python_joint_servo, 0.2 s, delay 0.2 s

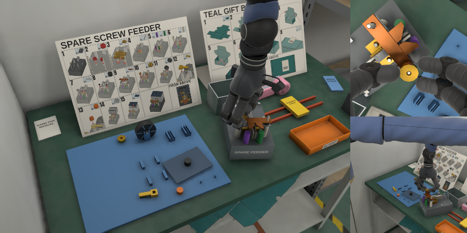R joints 84 60 -110 117 -69 -14 49, 588 -368 138, -1 0 -100, -11 99 0, 21, tips 0 -23 159, 15 21 160, -15 21 161. Torso joints 898. Base. Camera 268 198 734, 52 -51 -69, -69 -72 0
arm.servo_j([1.462, 1.044, -1.917, 2.045, -1.200, -0.244, 0.850])
arm.gripper.move(0.021)
arm.move_thumb(0.000, -0.023, 0.159)
arm.move_index(0.015, 0.021, 0.160)
arm.move_middle(-0.015, 0.021, 0.161)
torso.move(0.898)
base.move(0.000, 0.000, 0.000)

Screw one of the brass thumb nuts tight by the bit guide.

arm.servo_j([1.499, 1.036, -1.969, 2.044, -1.172, -0.234, 0.088])
arm.move_thumb(0.000, -0.023, 0.158)
torso.move(0.899)
